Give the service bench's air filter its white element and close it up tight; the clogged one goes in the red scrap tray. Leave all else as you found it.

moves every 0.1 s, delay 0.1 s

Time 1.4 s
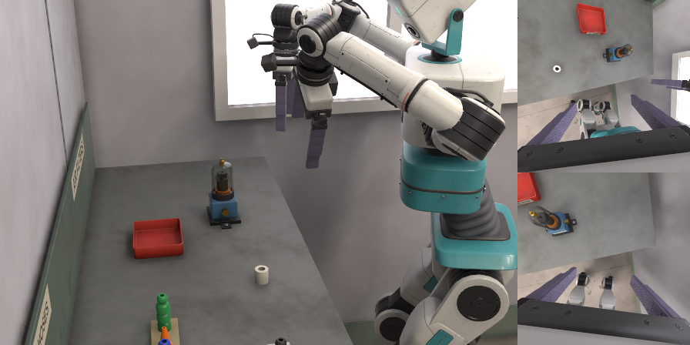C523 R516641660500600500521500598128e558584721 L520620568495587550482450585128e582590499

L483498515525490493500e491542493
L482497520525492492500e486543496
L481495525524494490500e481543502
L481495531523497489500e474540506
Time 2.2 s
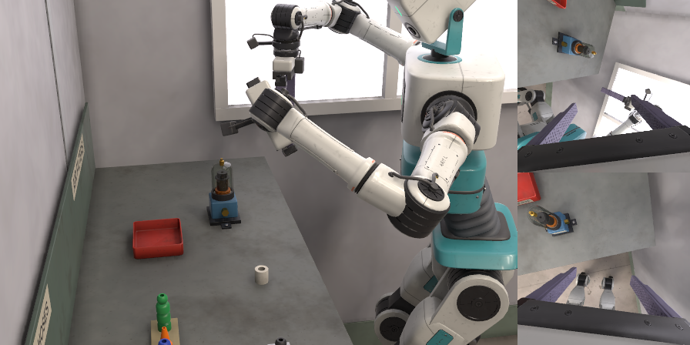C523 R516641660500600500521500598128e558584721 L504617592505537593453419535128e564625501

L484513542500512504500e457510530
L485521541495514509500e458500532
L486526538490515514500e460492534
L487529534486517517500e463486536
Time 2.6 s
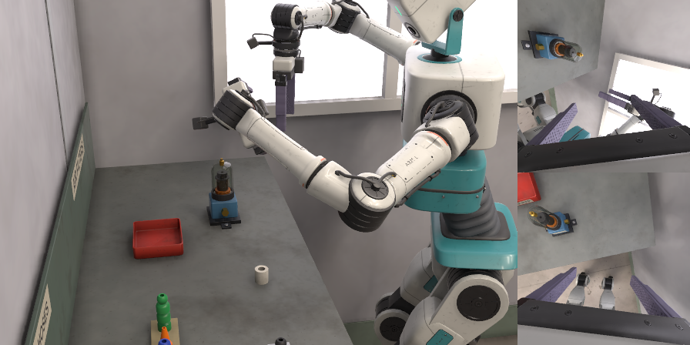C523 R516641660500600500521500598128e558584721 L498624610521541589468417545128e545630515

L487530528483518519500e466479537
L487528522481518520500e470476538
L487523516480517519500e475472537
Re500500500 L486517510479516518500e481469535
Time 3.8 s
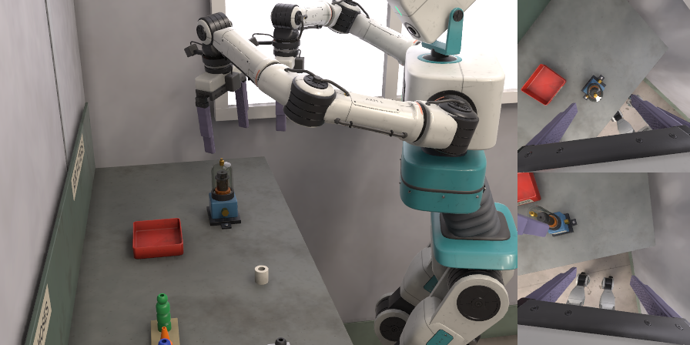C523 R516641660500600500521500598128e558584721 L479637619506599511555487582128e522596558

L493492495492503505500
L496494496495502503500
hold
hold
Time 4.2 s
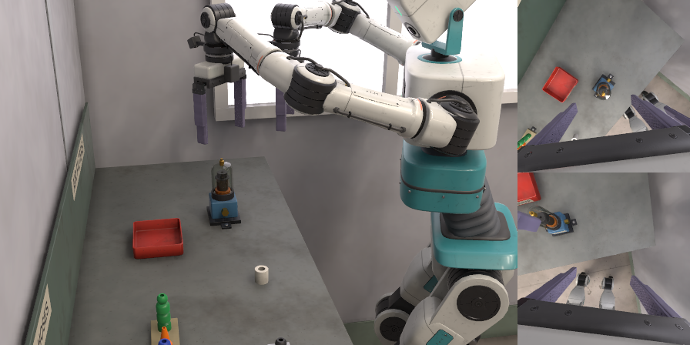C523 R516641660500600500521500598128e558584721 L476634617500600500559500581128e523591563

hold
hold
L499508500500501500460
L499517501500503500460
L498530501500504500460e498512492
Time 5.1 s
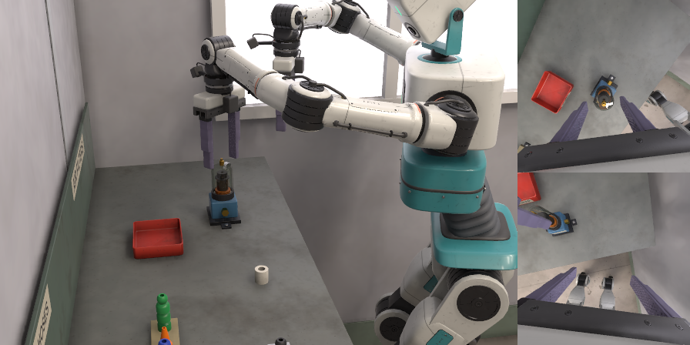C523 R516641660500600500521500598128e558584721 L476654618500600500566500575076e521599560

L500536500501504500500
L500525500500503500500
L500515501
L500506500
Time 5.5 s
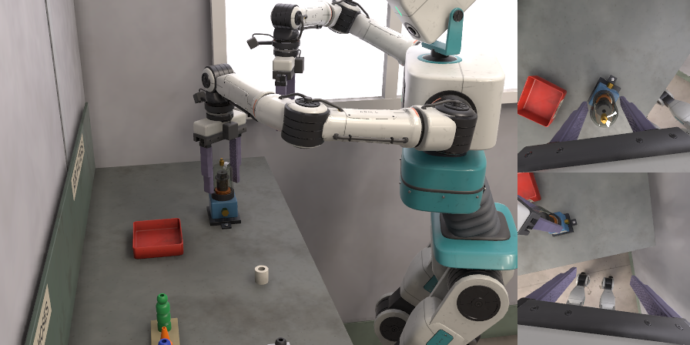C523 R516641660500600500521500598128e558584721 L476668618500600500570500572076e520607558

hold
L500500500
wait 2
L500500500500500500460
L500500500500500500460
L500500500500500500460
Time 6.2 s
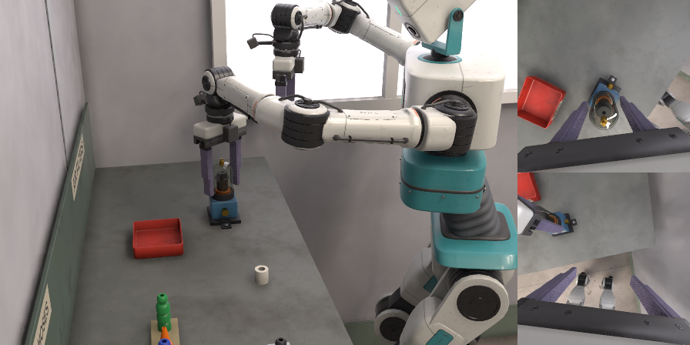C523 R516641660500600500521500598128e558584721 L476669618500600500570500571076e520608557

L500500500500500500460
L500500500500500500490
L500500500500500500490
L500499500500488500490
L500499500500466500500
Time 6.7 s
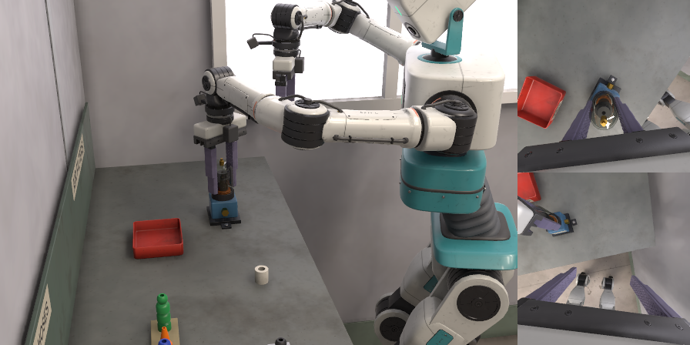C523 R516641660500600500521500598128e558584721 L476669618500600500570500571051e520608557

L500498500500449500500
L500497500500445500500
L500497500500445500500
L501497500500445500500
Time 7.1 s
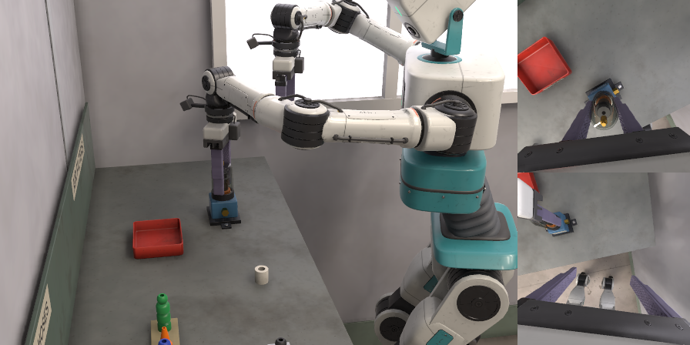C523 R516641660500600500521500598128e558584721 L476669618500600500512500599051e520607557

L500497500500445500500
L500497500500445500500e501494500
L500497501500445500500
L500497501500445500500
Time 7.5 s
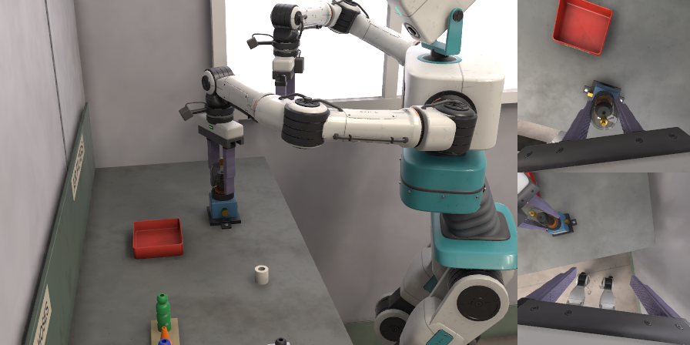C523 R516641660500600500521500598128e558584721 L476669618500600500435500576051e520606557

L500497501500445500500
L500497501500446500500
L500497501500446500500
L500497501500445500500
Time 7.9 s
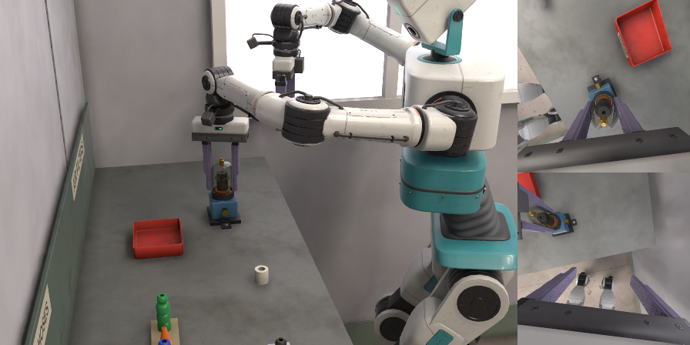C523 R516641660500600500521500598128e558584721 L476669618500600500400500502051e520606557

L500497501500445500500
L500497501500445500500
L499497501500445500500
L499497500500445500500e501494500
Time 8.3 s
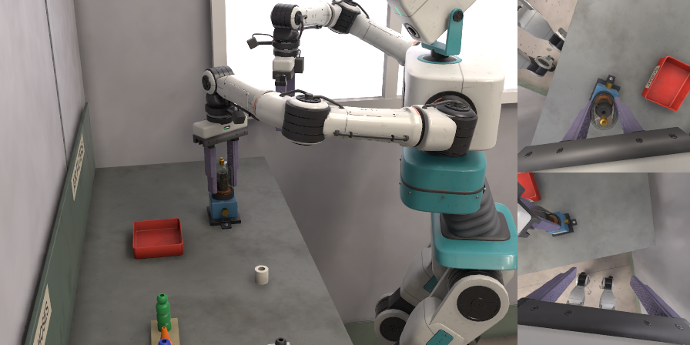C523 R516641660500600500521500598128e558584721 L476669618500600500431500427051e520605557

L499497500500445500500
L499497500500445500500
L499497500500445500500
L499497500500446500500
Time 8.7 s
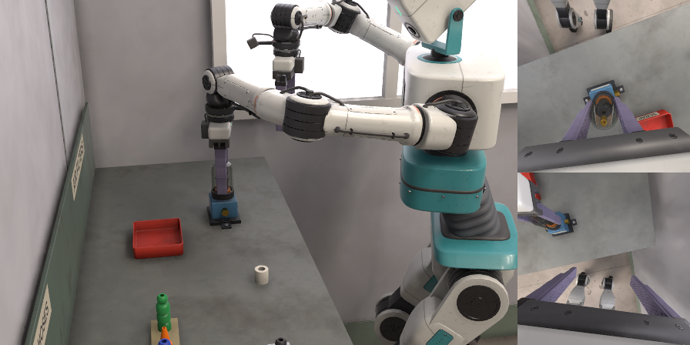C523 R516641660500600500521500598128e558584721 L476669618500600500508500400051e521603557

L499497500500458500500
L499497500500479500500
hold
hold
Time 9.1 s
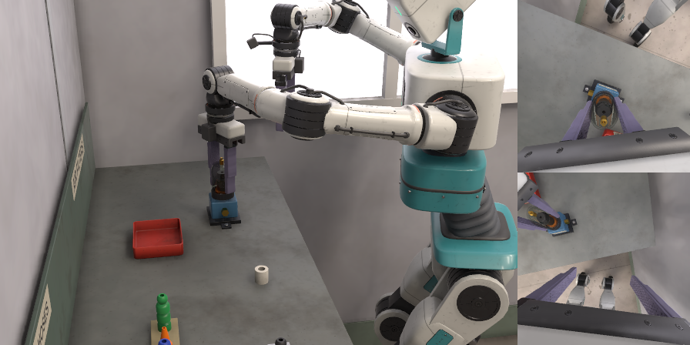C523 R516641660500600500521500598128e558584721 L476669618500600500562500422051e521603557

L499497500500501500517
hold
hold
hold
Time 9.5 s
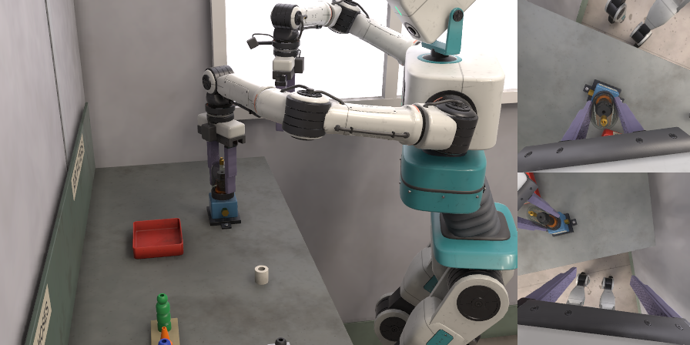C523 R516641660500600500521500598128e558584721 L476668618500600500562500422063e521603557

L501501500500504500500
L501502499500523500500
L500502499500544500500
L500502500499553500500
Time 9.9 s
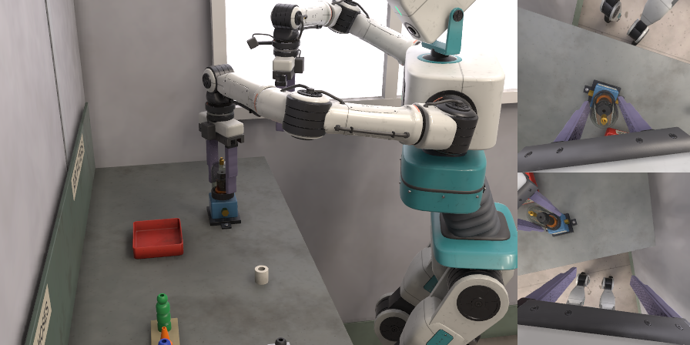C523 R516641660500600500521500598128e558584721 L476668618500600500550500413068e521603557

L500502500499554500500
L501502500500555500500e500501499
L500501500500555500500
L500499500500555500500
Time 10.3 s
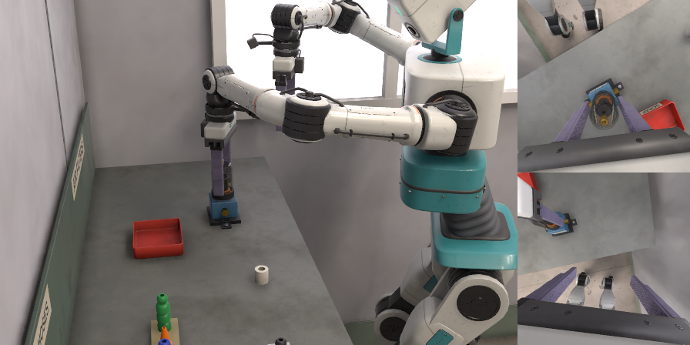C523 R516641660500600500521500598128e558584721 L476669618500600500470500404068e521604557

L500500500500555500500
L500500500500554500500
L500500500500554500500
L500500500500555500500
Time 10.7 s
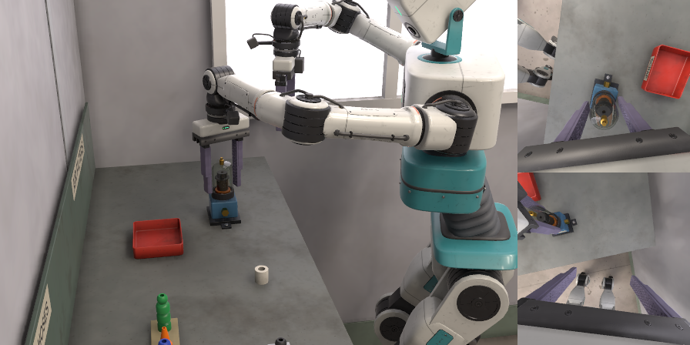C523 R516641660500600500521500598128e558584721 L476669618500600500409500458068e520605557

L500500500500555500500
L500500500499554500500
L500500499499554500500
L500500500500555500500
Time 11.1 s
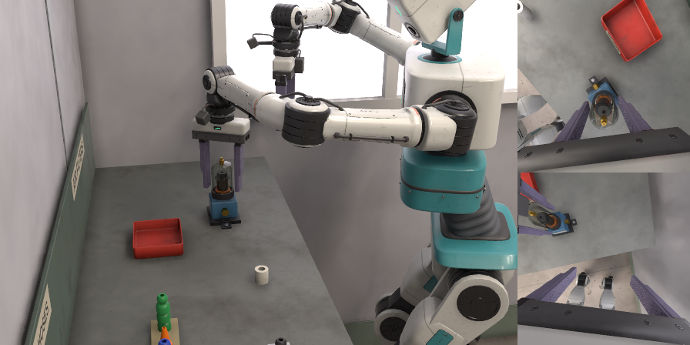C523 R516641660500600500521500598128e558584721 L476669618500600500408500539068e520606557

L500500500500555500500
L500500500500555500500e499498502
L500500500500555500500
L500500500500554500500
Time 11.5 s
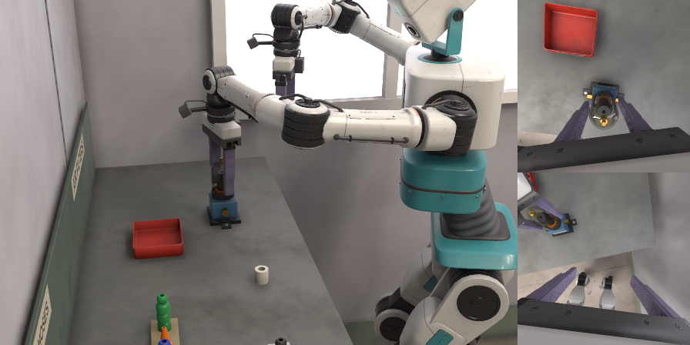C523 R516641660500600500521500598128e558584721 L476669618500600500467500595068e520607557

L500500500499554500500
L500500500499555500500
L500500500500551500500
L500500500500532500500
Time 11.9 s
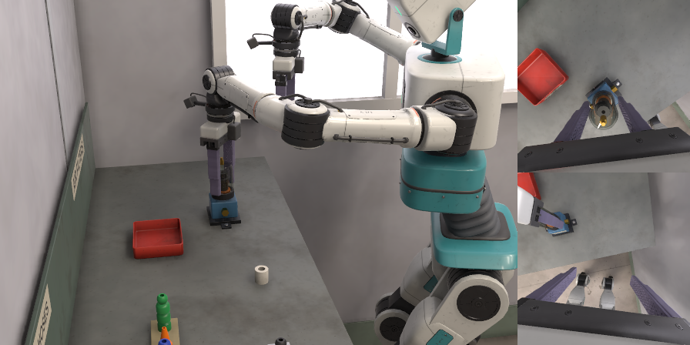C523 R516641660500600500521500598128e558584721 L476669618500600500548500588068e520607557

hold
hold
hold
L500500500500500500460
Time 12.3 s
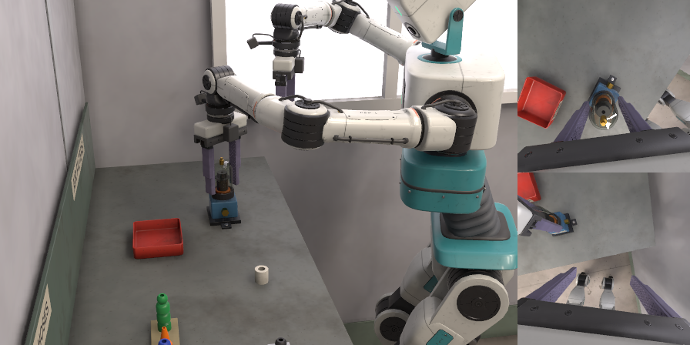C523 R516641660500600500521500598128e558584721 L476669618500600500571500571068e520608557

L500500500500500500460
L500500500500500500460
L500500500500500500460
L500500500500500500490
L500500500500500500490
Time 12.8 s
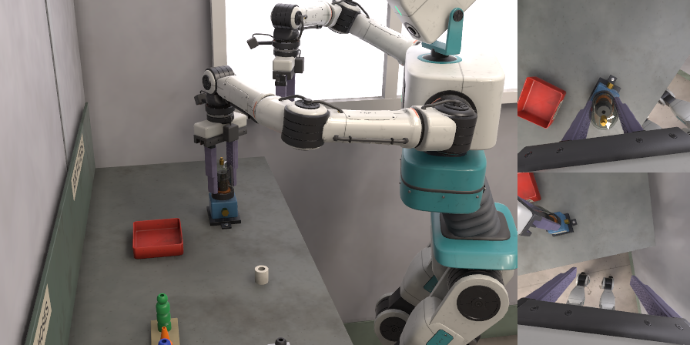C523 R516641660500600500521500598128e558584721 L476669618500600500571500571051e520608557

L500499500500487500490
L500499500500465500500
L500498500500450500500
L500497500500446500500
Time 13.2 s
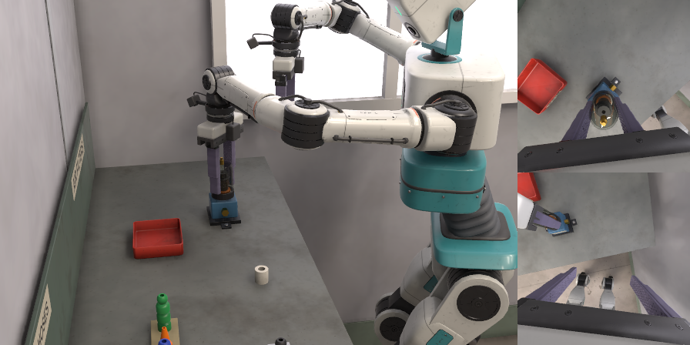C523 R516641660500600500521500598128e558584721 L476669618500600500542500591051e520608557

L500497500500446500500
L500497500500445500500e501494500
L500497500500445500500
L500497500500445500500
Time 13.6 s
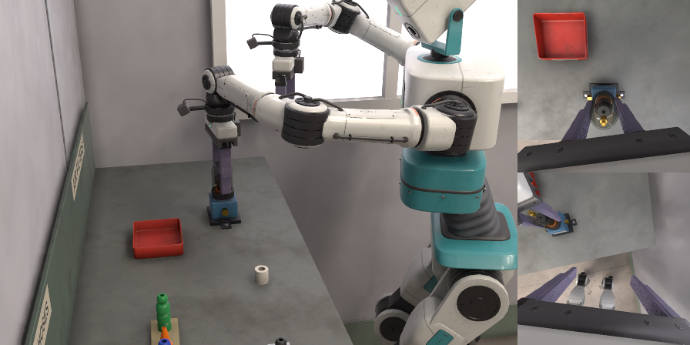C523 R516641660500600500521500598128e558584721 L476669618500600500461500592051e520607557

L500497500500445500500
L500497500500445500500
L500497500500445501500
L500497500500445501500
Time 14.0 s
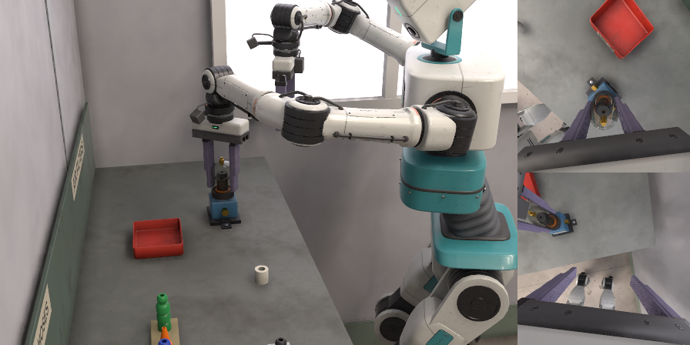C523 R516641660500600500521500598128e558584721 L476669618500600500406500533051e520606557

L500497500500445500500
L500497500500445500500
L500497500500446501500e500493501
L500497500500446500500
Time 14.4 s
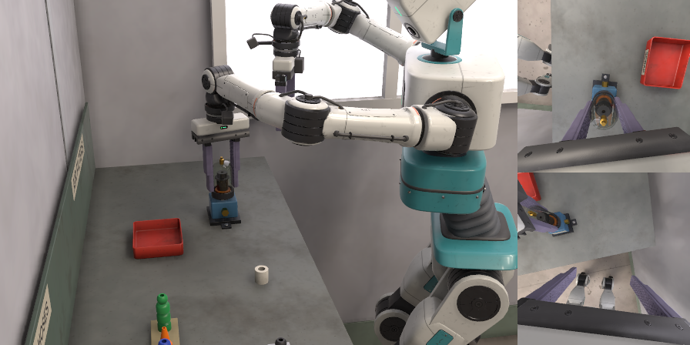C523 R516641660500600500521500598128e558584721 L476669618500600500412500452051e520605557

L500497500500445500500
L500497500500445500500
L500497500500445500500
L500497500500445500500
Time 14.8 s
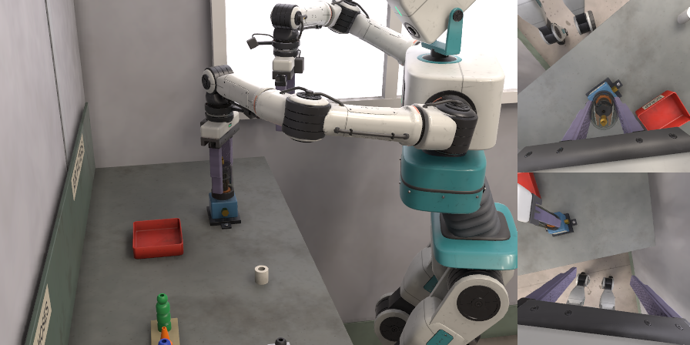C523 R516641660500600500521500598128e558584721 L476668618500600500476500403051e521604557

L500497500500445500500
L500497500500445500500
L500497500500445500500
L500497500500445500500e501491502
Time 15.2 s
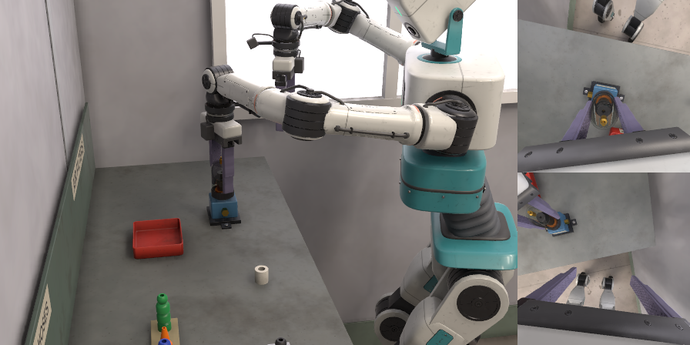C523 R516641660500600500521500598128e558584721 L476668618500600500556500417051e521603557

L500497500500445500500
L500497500500445500500
L500497500500445500500
L500497500500445500500
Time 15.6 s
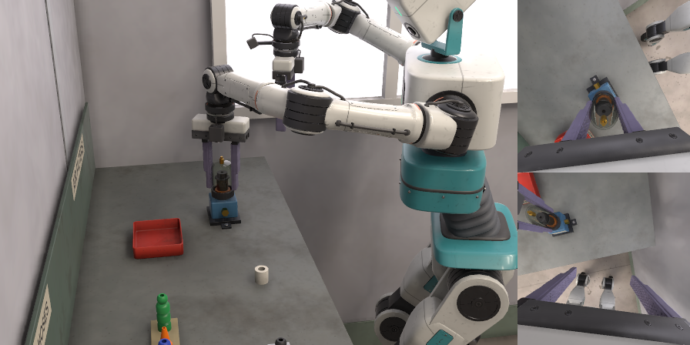C523 R516641660500600500521500598128e558584721 L476668618500600500599500487051e521600558

L500497500500458500500
L500497500500480500500
hold
hold
